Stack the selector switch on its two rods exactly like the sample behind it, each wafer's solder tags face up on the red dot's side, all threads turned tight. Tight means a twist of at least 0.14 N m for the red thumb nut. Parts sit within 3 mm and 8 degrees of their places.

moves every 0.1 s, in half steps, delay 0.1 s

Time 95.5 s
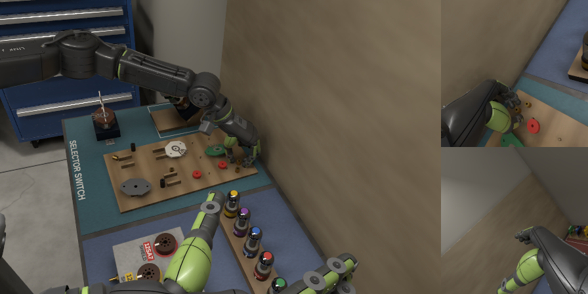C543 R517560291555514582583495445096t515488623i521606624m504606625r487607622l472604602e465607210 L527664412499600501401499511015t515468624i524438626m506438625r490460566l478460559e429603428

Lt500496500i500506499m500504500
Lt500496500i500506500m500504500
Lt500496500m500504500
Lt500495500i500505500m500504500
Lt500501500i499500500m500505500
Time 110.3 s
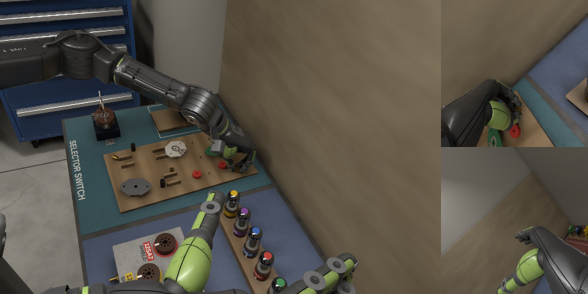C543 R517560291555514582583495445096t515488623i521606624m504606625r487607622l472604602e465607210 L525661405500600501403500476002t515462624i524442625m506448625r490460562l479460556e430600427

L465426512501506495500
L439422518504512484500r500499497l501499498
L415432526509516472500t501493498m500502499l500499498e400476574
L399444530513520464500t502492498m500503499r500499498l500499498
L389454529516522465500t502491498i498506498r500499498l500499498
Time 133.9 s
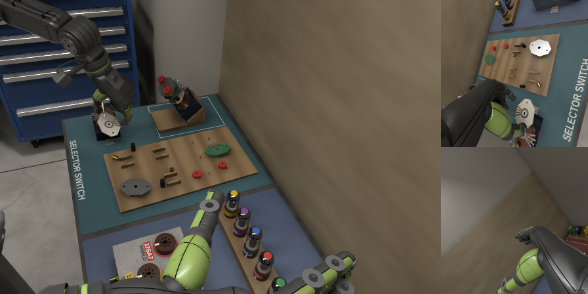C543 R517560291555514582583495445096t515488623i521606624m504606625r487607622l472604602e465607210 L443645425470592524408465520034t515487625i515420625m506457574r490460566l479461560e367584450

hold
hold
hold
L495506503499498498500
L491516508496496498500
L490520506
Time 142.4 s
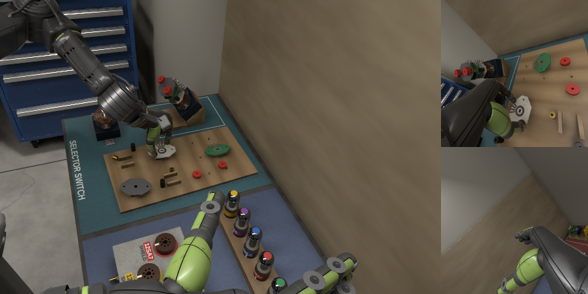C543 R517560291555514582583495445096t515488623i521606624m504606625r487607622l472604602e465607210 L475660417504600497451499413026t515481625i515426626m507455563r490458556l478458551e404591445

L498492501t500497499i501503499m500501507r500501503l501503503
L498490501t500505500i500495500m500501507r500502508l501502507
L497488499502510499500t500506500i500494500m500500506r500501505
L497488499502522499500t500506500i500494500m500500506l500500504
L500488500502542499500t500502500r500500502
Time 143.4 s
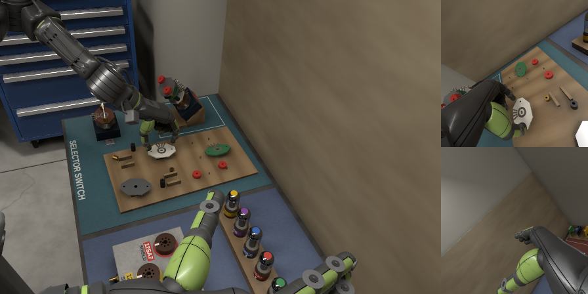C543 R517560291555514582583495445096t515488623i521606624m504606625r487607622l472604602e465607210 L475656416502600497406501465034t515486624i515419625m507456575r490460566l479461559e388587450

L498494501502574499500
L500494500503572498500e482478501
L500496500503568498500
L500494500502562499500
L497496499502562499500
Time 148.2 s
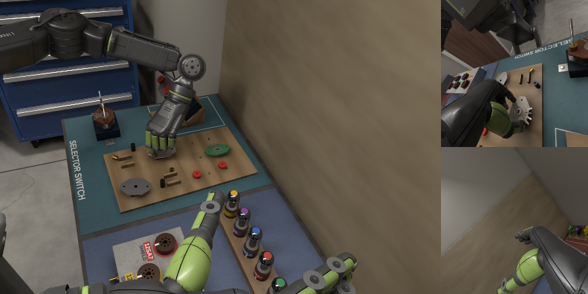C543 R517560291555514582583495445096t515488623i521606624m504606625r487607622l472604602e465607210 L475660417498600501554500584025t515481625i515425625m507456573r490460565l478461559e421595436

Lm500500497r500500497l501499497
Lm500500497r500500497
Lm500500497r500500497l500500498
Lm500500497r500500497l500500498
hold
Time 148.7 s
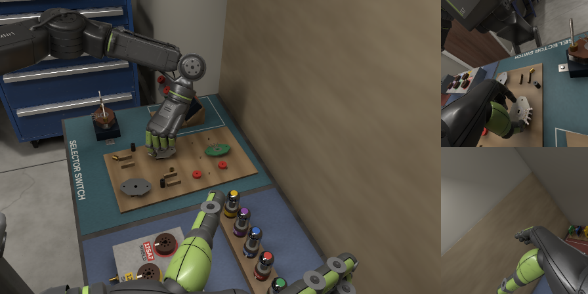C543 R517560291555514582583495445096t515488623i521606624m504606625r487607622l472604602e465607210 L475660417498600501554500584025t514481625i516425626m507456568r490460560l479460554e421595436

Lm500500497r500499497l500499498
hold
L497498499
Lm500499498r500499499l500499499
hold
L498496501
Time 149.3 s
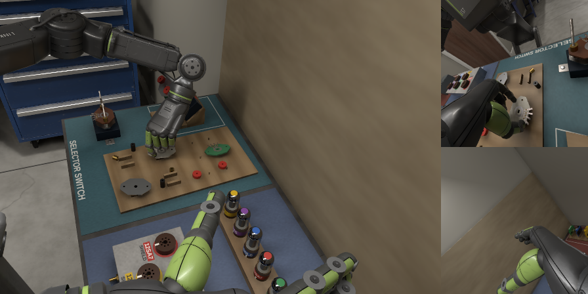C543 R517560291555514582583495445096t515488623i521606624m504606625r487607622l472604602e465607210 L475660417498600501554500584026t514481625i516425626m507455563r490458557l478458551e421595436

L498494501r499499499
L498488501
L497482499
L496470500
L494456501501496497500e492474510
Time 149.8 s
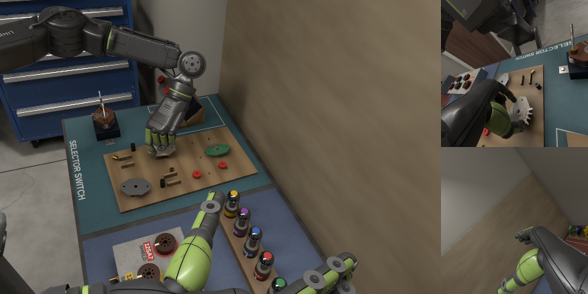C543 R517560291555514582583495445096t515488623i521606624m504606625r487607622l472604602e465607210 L475657417498600501554500584026t514481625i516425626m507455563r490458556l478458551e421593436

L480436510502480492500e452462533
L464422517505462485500e413454550
L447426525509448472500e367462562
L438442526512440462500
L435450528508432463500
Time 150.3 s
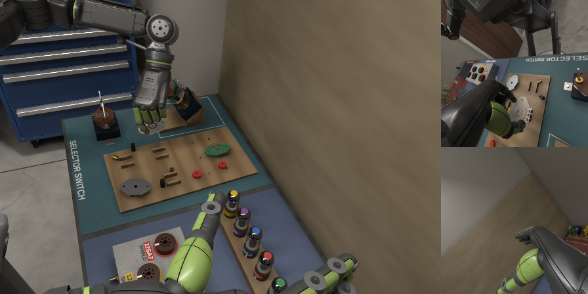C543 R517560291555514582583495445096t515488623i521606624m504606625r487607622l472604602e465607210 L466640422516598511518486597026t514481625i516425626m507455563r490458556l478458551e393584448

L432460527500428469500
L431470530492426479500
L433474531486424488500
L434480533479424496500
L435484535474426504500
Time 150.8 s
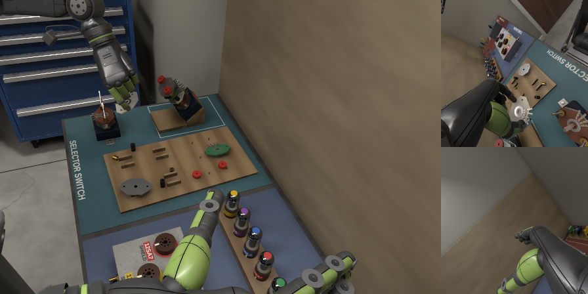C543 R517560291555514582583495445096t515488623i521606624m504606625r487607622l472604602e465607210 L449632430522596519450494586026t514481625i516425626m507455563r490458556l478458551e355588448

L441490533470430516500
L449496531468436524500
L457504529471444522500
L462510523480452517500
L476514514490468511500
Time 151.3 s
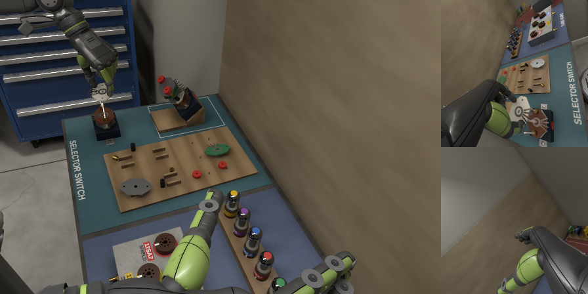C543 R517560291555514582583495445096t515488623i521606624m504606625r487607622l472604602e465607210 L435632437500600501411500546026t514481625i516425626m507455563r490458556l478458551e340590443

L488518507498484504500
L497512502500494500500
hold
L500500500
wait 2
L503500501501498502500
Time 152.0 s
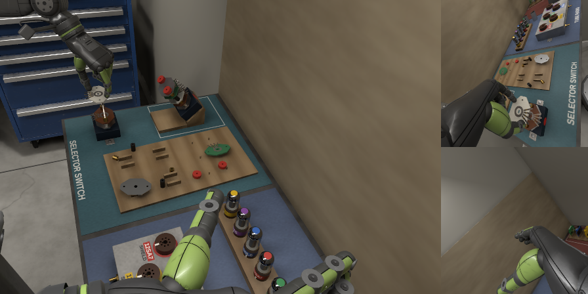C543 R517560291555514582583495445096t515488623i521606624m504606625r487607622l472604602e465607210 L433635438499600500408499539026t514481625i516425626m507455563r490458556l478458551e338590442

L505502501500498504500
L504502500
L502502499
hold
hold
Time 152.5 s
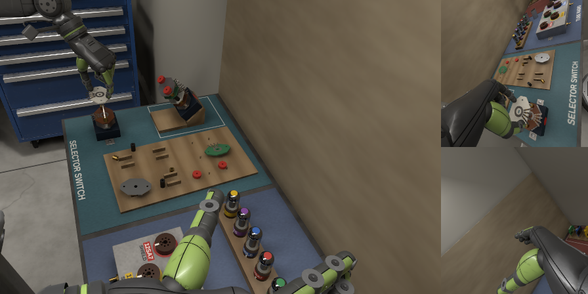C543 R517560291555514582583495445096t515488623i521606624m504606625r487607622l472604602e465607210 L434636439497600500408497538026t514481625i516425626m507455563r490458556l478458551e340590443

hold
hold
hold
L502498499
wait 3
L499500498
hold
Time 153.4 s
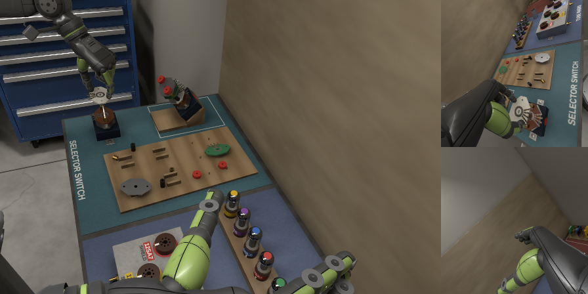C543 R517560291555514582583495445096t515488623i521606624m504606625r487607622l472604602e465607210 L434636439497600500408497538026t514481625i516425626m507455563r490458556l478458551e340590443

L499500498
L499500498
L502502499
L502502499
L500502500
L499502498
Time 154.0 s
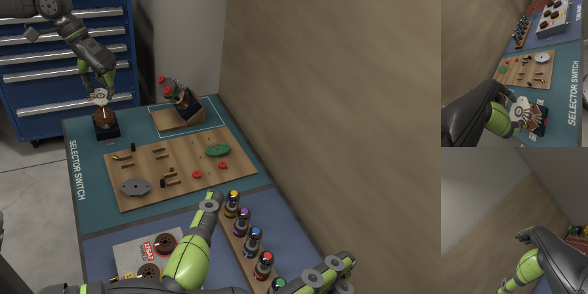C543 R517560291555514582583495445096t515488623i521606624m504606625r487607622l472604602e465607210 L435637439497600500408497538026t514481625i516425626m507455563r490458556l478458551e340590443

hold
hold
hold
L500502500501498502500
L500506500
L501514502497500502500
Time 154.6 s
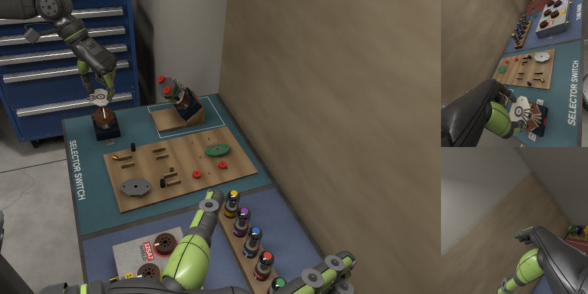C543 R517560291555514582583495445096t515488623i521606624m504606625r487607622l472604602e465607210 L434638439496600500407496537026t514481625i516425626m507455563r490458556l478458551e341590443

L499522503490500503500
L499528503489500504500
L501530502489498504500
L501530502492498502500
L500528500
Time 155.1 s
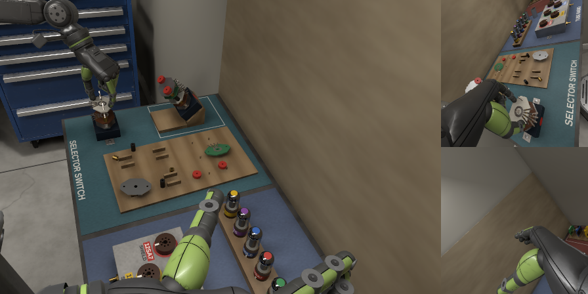C543 R517560291555514582583495445096t515488623i521606624m504606625r487607622l472604602e465607210 L435644439493599492407496537026t514481625i516425626m507455563r490458556l478458551e343590444

L499520498
L499510498
hold
L500500500
hold
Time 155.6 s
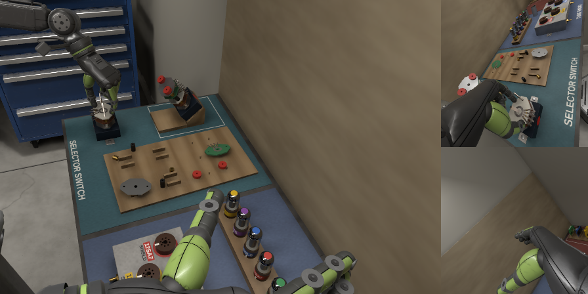C543 R517560291555514582583495445096t515488623i521606624m504606625r487607622l472604602e465607210 L435648439493599491407497537026t514481625i516425626m507455563r490458556l478458551e343590444

hold
hold
Lt502482496i501519496r500500501
Lt501491498i500510498m500501505r500501502l500501501
Lt501501500i499500500m500500506r500501505l500501504
Lt501504500i500496500m500502508r500502508l501502505
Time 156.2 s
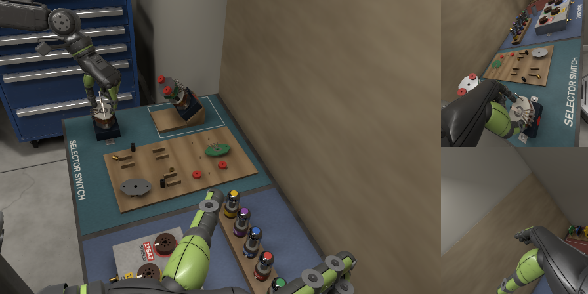C543 R517560291555514582583495445096t515488623i521606624m504606625r487607622l472604602e465607210 L435649439493599491407497537026t514481624i515426625m507456566r490458558l478459552e343590444

Lt501505500i500495500m500500507
Lt500504500i500495500r500501505l500500502
Lt500501500l500500502
L499498498i500499500
Li500501500
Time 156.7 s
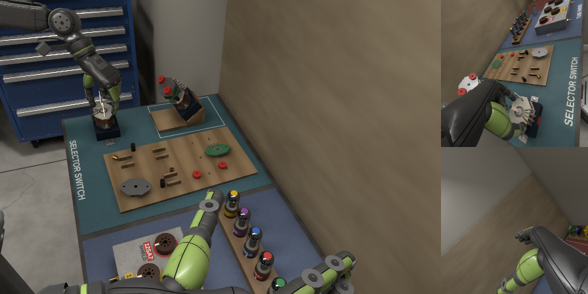C543 R517560291555514582583495445096t515488623i521606624m504606625r487607622l472604602e465607210 L435649439493599491407497537032t515485624i515420625m507456574r490460566l478460558e343590444

Li500501500l500500501
L499488498
L499472498
L500448500
L500428500
L499420498
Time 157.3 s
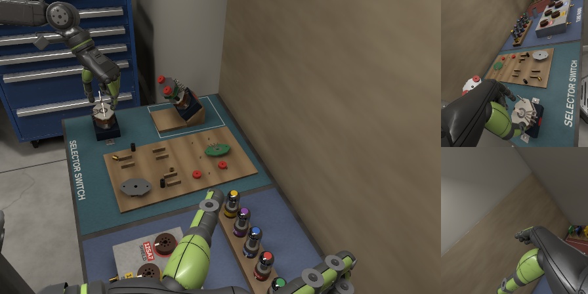C543 R517560291555514582583495445096t515488623i521606624m504606625r487607622l472604602e465607210 L435641439493599491407497537032t515485624i515421625m507456574r490460566l478460559e343590444

L499422498l501501501
L499448498
L500488500
L500518500
L499530498
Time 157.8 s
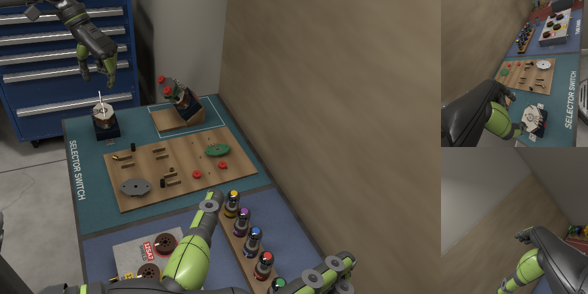C543 R517560291555514582583495445096t515488623i521606624m504606625r487607622l472604602e465607210 L435629439493599491407497537032t515485624i515421625m507456574r490460566l479461560e343589444

L499526498
hold
hold
hold
Lt500501500i500499500m500500501
Lt500506501i501492501m499500512
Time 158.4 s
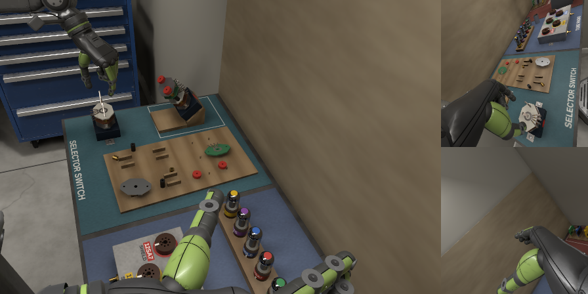C543 R517560291555514582583495445096t515488623i521606624m504606625r487607622l472604602e465607210 L435634439493599491407497537032t515485624i515421625m507456574r490460566l479461560e343589444

Lt500516501i505482501m498486535
Lt500522499i506480500m499463546
Lt500520498i506483498m501443535
Li504491498m502459516
Lm501474502
